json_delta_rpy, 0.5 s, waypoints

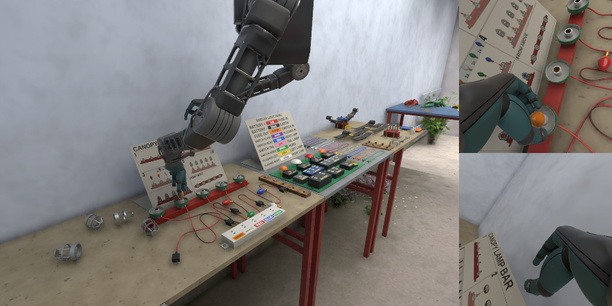R 318 -273 327, 57 10 -81, 80 15 58, 16, tips 15 25 125, 15 69 126, 7 44 74, -10 40 66. L 350 -1 84, -1 35 -94, 2 94 35, 35, tips 15 -22 125, 24 -72 125, 7 -71 125, -10 -40 66. Base. Camera 189 993 588, -4 -95 -32, -100 5 -2

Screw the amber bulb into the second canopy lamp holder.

{"right": {"position": {"x": -0.2, "y": 0.1, "z": 0.0}, "thumb": {"thumb_x": 0.0, "thumb_y": -0.5, "thumb_z": -0.3}, "index": {"index_x": 0.0, "index_y": -0.2, "index_z": -0.5}, "middle": {"middle_x": 0.0, "middle_y": 0.0, "middle_z": -0.2}, "ring": {"ring_x": 0.0, "ring_y": 0.0, "ring_z": 0.1}}, "left": {"position": {"x": 2.2, "y": -0.2, "z": 1.1}, "rotation": {"roll": 0.3, "pitch": -0.7, "yaw": 64.1}, "thumb": {"thumb_x": -0.1, "thumb_y": 0.2, "thumb_z": 0.0}, "index": {"index_x": 0.4, "index_y": -0.9, "index_z": 0.0}, "middle": {"middle_x": 0.0, "middle_y": 0.1, "middle_z": 0.0}, "ring": {"ring_x": 0.0, "ring_y": 0.0, "ring_z": -0.4}}}
